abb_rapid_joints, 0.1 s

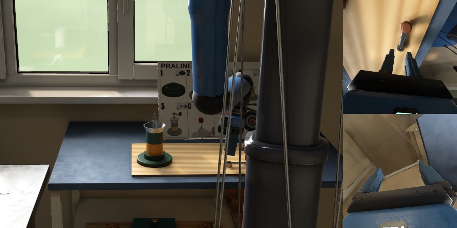R joints 14 27 78 0 -105 -14, 578 -343 970, 0 0 -100, 0 100 0, 94. L joints -8 3 87 -5 -92 115, 440 187 829, -4 10 -99, -96 -29 1, 30. Torso joints 789. Base. Camera -1301 -18 1513, 93 21 -31, 23 -97 2
T_ROB_R: MoveAbsJ [14.3,27.0,77.9,0.0,-105.0,-14.3], vmax, fine, tool0;
T_ROB_R: g_MoveTo 94.0;
T_ROB_L: MoveAbsJ [-7.9,2.6,86.6,-5.3,-92.0,114.6], vmax, fine, tool0;
T_ROB_L: g_MoveTo 30.1;
Set_torso [789.1];
Set_base [0.0,0.0,0.0];

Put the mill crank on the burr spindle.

T_ROB_R: MoveAbsJ [14.3,27.1,77.8,0.0,-105.0,-14.3], vmax, fine, tool0;
T_ROB_L: MoveAbsJ [-7.7,2.7,85.5,-5.2,-91.0,114.8], vmax, fine, tool0;
Set_base [0.1,0.0,0.0];
